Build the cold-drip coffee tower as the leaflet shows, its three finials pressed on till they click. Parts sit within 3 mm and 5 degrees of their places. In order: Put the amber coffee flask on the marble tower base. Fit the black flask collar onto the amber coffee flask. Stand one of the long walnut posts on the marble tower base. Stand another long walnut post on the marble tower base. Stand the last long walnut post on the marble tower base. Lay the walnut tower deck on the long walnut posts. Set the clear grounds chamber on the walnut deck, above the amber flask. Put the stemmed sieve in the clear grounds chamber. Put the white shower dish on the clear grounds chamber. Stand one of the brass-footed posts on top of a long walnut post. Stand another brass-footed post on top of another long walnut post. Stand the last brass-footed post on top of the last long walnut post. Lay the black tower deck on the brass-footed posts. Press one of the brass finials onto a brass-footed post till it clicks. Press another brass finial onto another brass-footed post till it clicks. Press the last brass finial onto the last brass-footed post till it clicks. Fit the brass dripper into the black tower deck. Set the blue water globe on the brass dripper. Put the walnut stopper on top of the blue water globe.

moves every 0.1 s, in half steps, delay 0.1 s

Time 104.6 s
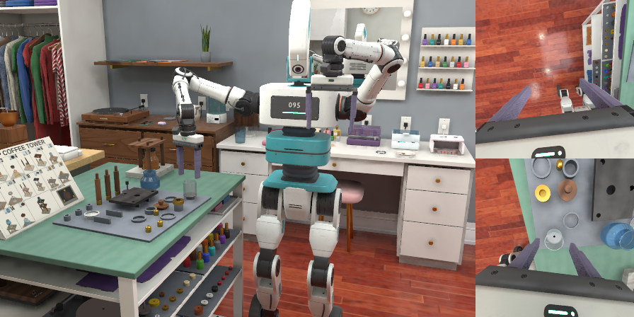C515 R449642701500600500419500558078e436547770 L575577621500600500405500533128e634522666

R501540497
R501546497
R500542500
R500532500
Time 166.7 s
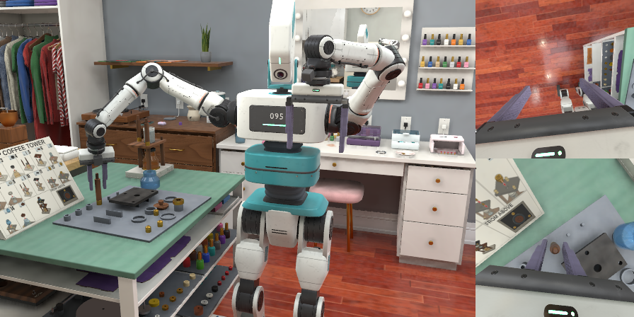C515 R358649685488596527591500541035e416538701 L552577550500600500405500532128e610522595

hold
hold
hold
R500486500
R500470500
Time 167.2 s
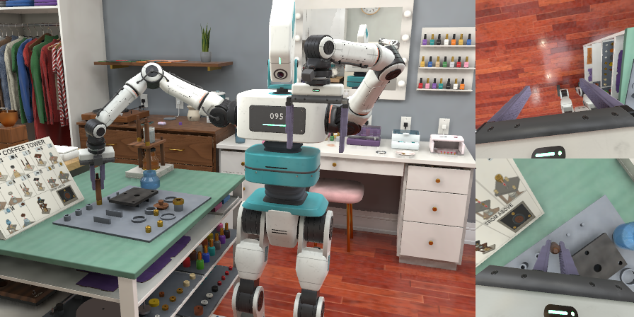C515 R358649685488596527591500541021e416538701 L551577550500600500405500532128e610522595

R500454500
R498444507
R496432525500506500500
R492422545500512500500e527466518
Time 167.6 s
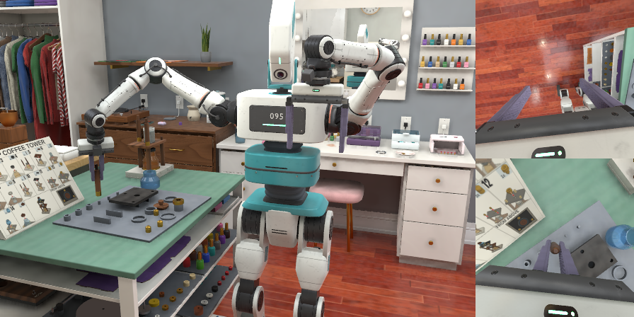C515 R358638686488596527591500540021e419534703 L552577550500600500405500532128e610522595

R490420563500518500500e528468520
R493426577502520499500
R495436584502520499500
R497442588502522499500
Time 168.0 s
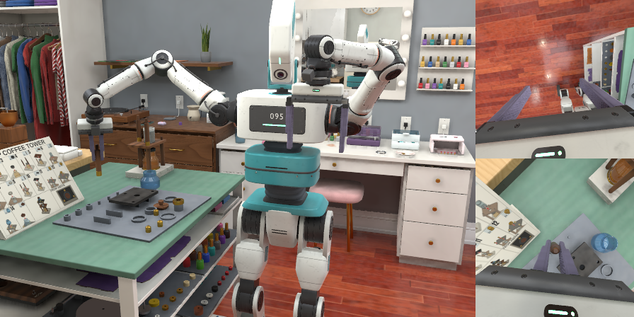C515 R356621701492596528596500528021e425527708 L552577550500600500405500532128e610522595

R500444591502524499500
R504448592500524500500
R507450593502522499500e516492522
R510452596502522499500e515494518
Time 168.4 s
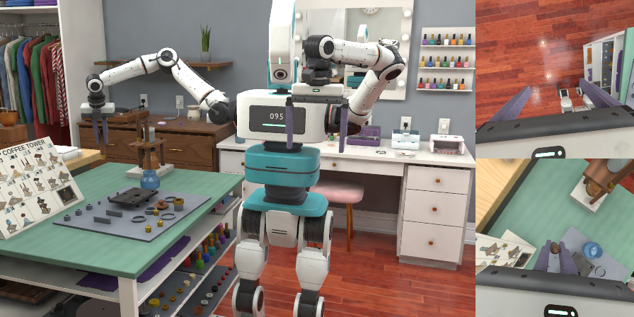C515 R356609722497596528599500510021e429525716 L551577550500600500405500532128e610522595

R514456597502524499500e514498523
R520460595500524500500e513502525
R523462596503524501500
R527462596503524501500
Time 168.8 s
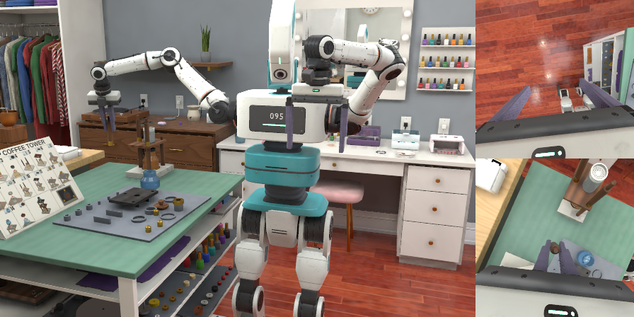C515 R360599743502596528600500492021e433524721 L551577550500600500405500532128e610522595

R533464594502524499500
R537468593502524499500
R541472594502524499500
R545472592502524499500e506512523
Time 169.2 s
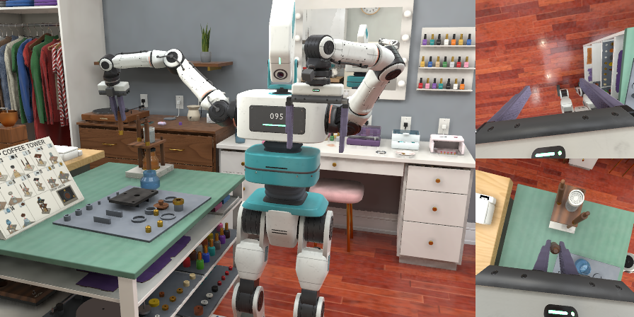C515 R367592764507596528596500474021e435526728 L551577550500600500405500532128e610522595

R549474591502524499500e505514521
R552478588502524499500e505520526
R555482587502524499500e506522530
R562484587502524499500e505524532
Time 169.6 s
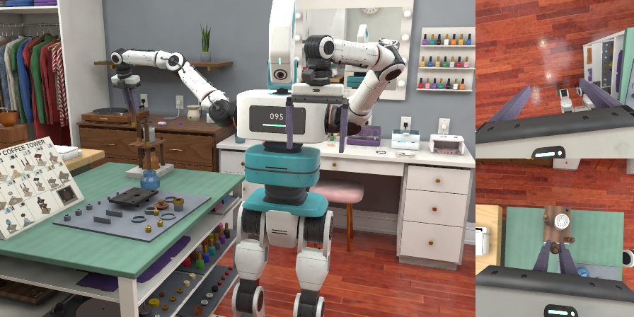C515 R377587782512596526591501458021e437530734 L552577550500600500405500532128e610522595

R565490583500524500500e505530532
R568496580502524499500e505532532
R569506578502524499500e509534531
R569520569501522497500
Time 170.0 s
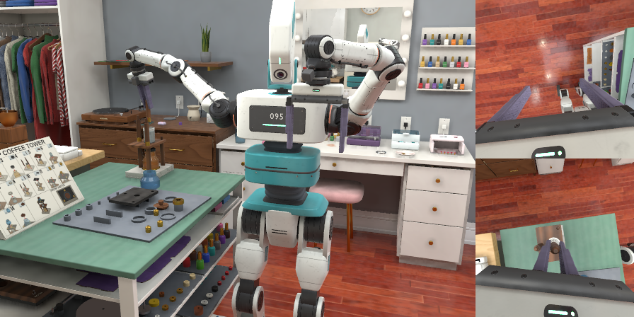C515 R393585803517596523580501440021e439536741 L552577550500600500405500532128e610522595

R554540553501516497500
R535554534502510499500
R519558517502506499500
R505552502
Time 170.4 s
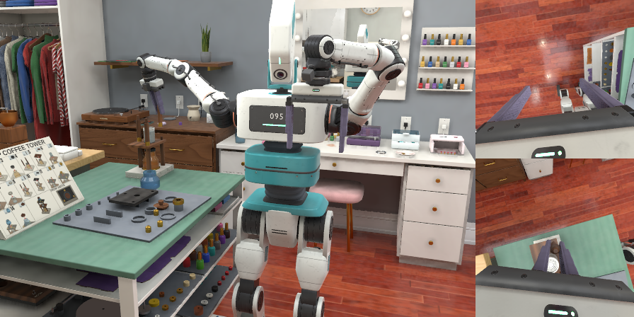C515 R403594814520596521573500431021e444541748 L552577550500600500405500532128e610522595

R497538499
R498522501
R500510500
hold
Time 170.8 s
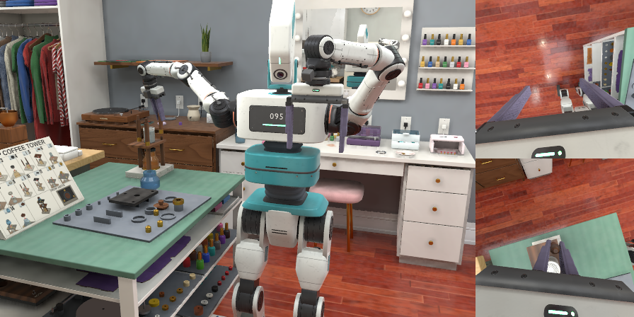C515 R403602814520596522572500431021e447541750 L551577550500600500405500532128e610522595

hold
hold
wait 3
R499508498
R501518497
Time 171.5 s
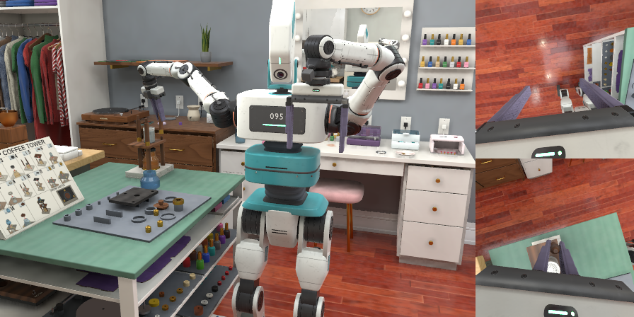C515 R403602814520596522572500431021e447541750 L551577550500600500405500532128e610522595

R502518499
R501512502
R500510500
R500512500
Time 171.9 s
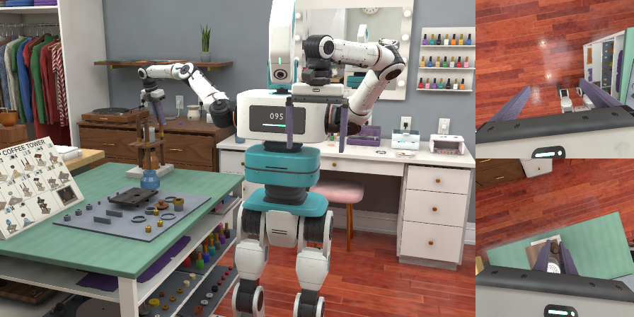C515 R403606814520596521572500431021e448541751 L552577550500600500405500532128e610522595

R500514500
R500516500
R500514500
R500510500
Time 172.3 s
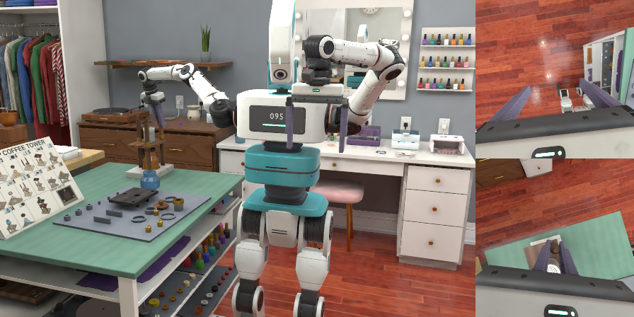C515 R404609813520596522572500431021e449542752 L551577550500600500405500532128e610522595

hold
R500502500
hold
hold
R500502500500500500511
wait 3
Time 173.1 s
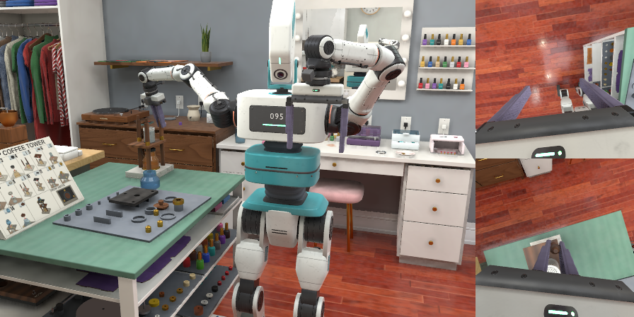C515 R404610813520596522572500431021e449542752 L552577550500600500405500532128e610522595

hold
hold
hold
hold
R500482500500500500540e495490493
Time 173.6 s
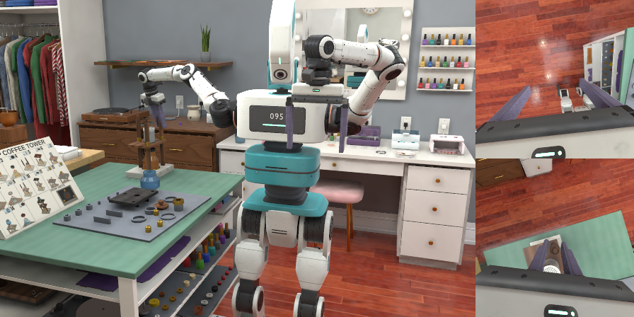C515 R404610813520596522572500431032e449542752 L552577550500600500405500532128e610522595

R500462500500500500540e492486488
R500438500500500500540
R500422500500500500540
R499420498500500500540
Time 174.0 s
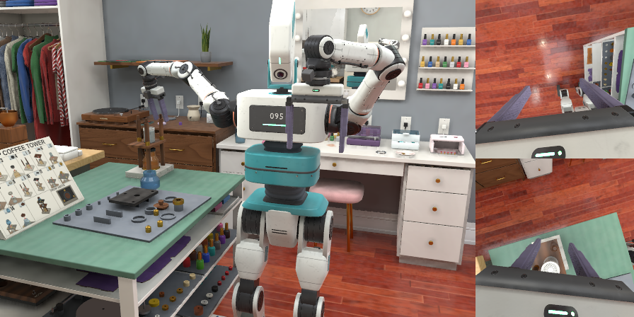C515 R403602813520596522572501431072e447540750 L551577550500600500405500532128e610522595

R495430493500498500540
R482448472498498501540
R466466450498496501520
R454482427498494501500
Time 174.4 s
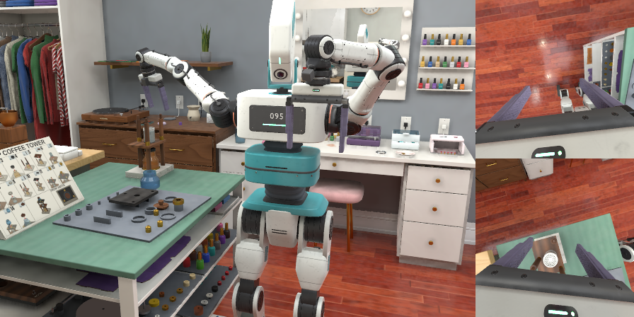C515 R401586809519596521573501432112e442540746 L552577550500600500405500532128e610522595

R448494412498494501500e507448466
R450504405499494503500e507448464
R453512402497492503500e508456468
R457516401495492504500e507466470
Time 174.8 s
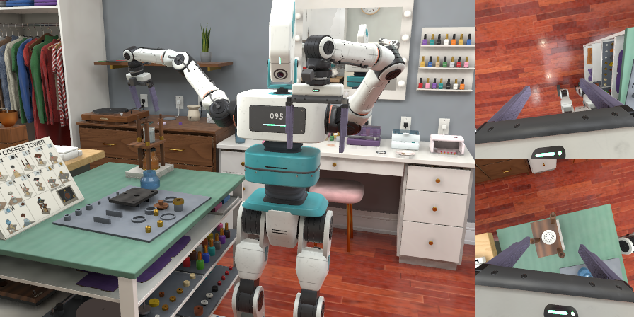C515 R390585789517596522577501436128e443529739 L552577550500600500405500532128e610522595

R461520401495492504500e503470472
R467524399496492501500
R473526397496494501500e505482483
R477528398494492502500e509490497
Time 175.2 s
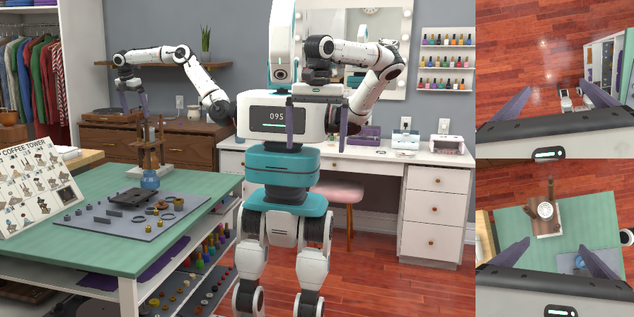C515 R382590767515597521581501441128e444522732 L551577550500600500405500532128e610522595

R482530400495492504500e509498507
R489534400495492504500e506504513
R492536399496492501500e500506506
R497538399496492501500e494496489
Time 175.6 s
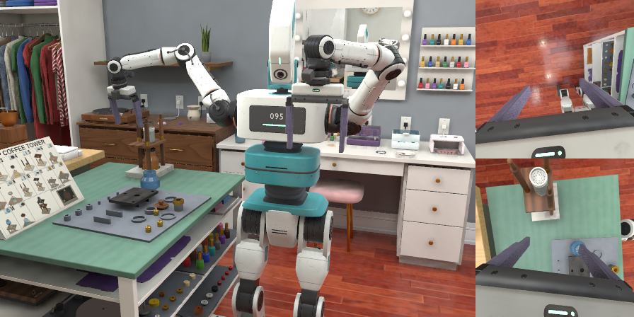C515 R379597745512597519584501446128e446521732 L552577550500600500405500532128e610522595

R501544400494492502500e493490481
R506546403494492502500
R513548404496492501500
R517552409496492501500
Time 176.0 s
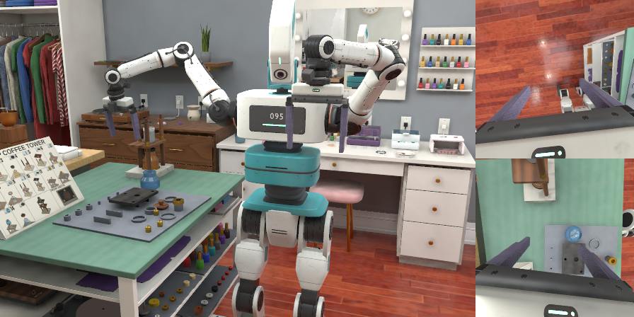C515 R380607722509598518587501451128e444519729 L552577550500600500405500532128e610522595

R520558412494492502500
R524564416494492502500
R528566421496494501500
R528572429496494501500
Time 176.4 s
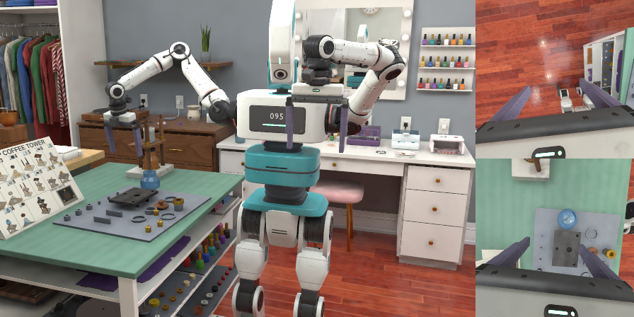C515 R385620703507598516590501457128e440520725 L552577550500600500405500532128e610522595

R528578435496494499500
R526584447496494499500
R524586458496494501500
R515576471
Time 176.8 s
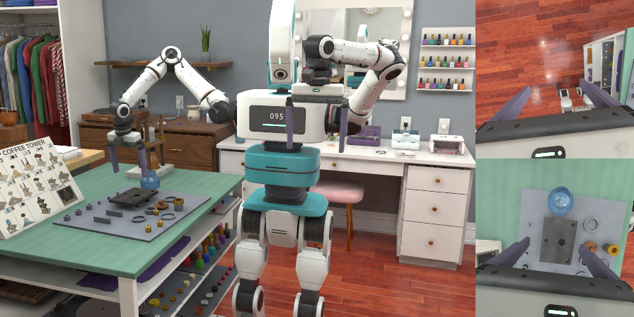C515 R391638690506599515592500461128e433524719 L551577550500600500405500532128e610522595

R507560485
R504542492
R501526497
R500512500
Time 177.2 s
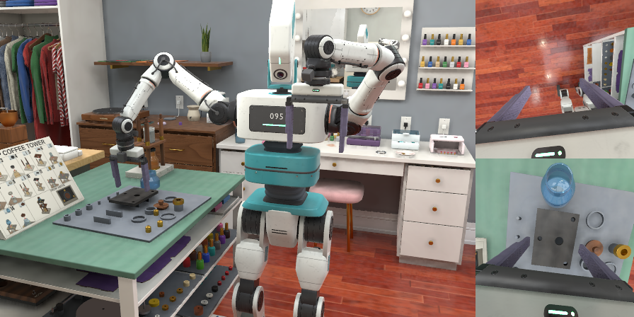C515 R393650687506599514592500462128e426529716 L551577550500600500405500532128e610522595

hold
hold
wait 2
R500514500
R500530500
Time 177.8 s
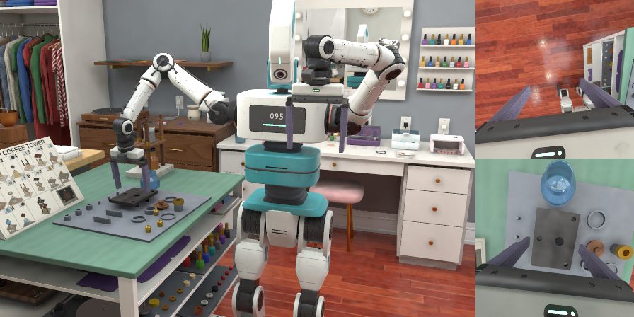C515 R393651687505599514592500462128e425530715 L552577550500600500405500532128e610522595

R500538500
R498536501
R500530500500498500500
R502520499
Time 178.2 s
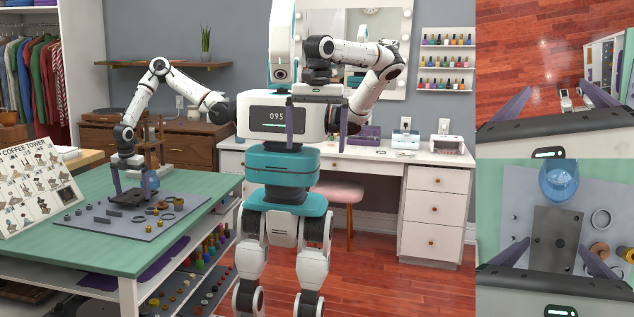C515 R393658687506599514592500462128e422534714 L551577550500600500405500532128e610522595

R500510500
hold
hold
hold
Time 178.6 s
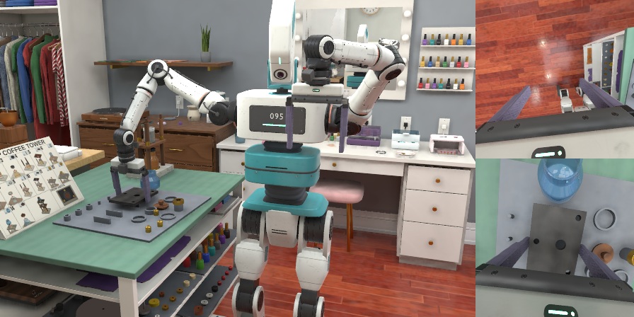C515 R393662687506599514593500462128e420536713 L552577550500600500405500532128e610522595

R500498500500500500485
hold
R500500500
hold
hold
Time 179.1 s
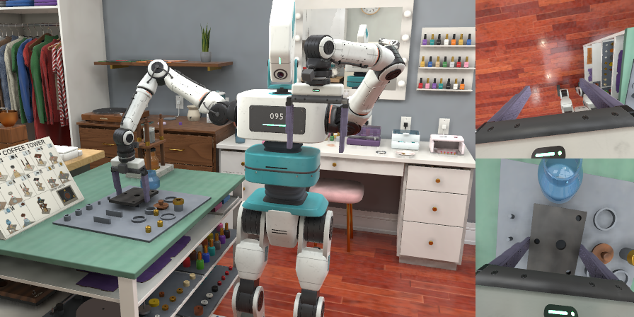C515 R393661687506599514593500462122e420536713 L552577550500600500405500532128e610522595

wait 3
R500484500
R500462500
R500434500
R499414503
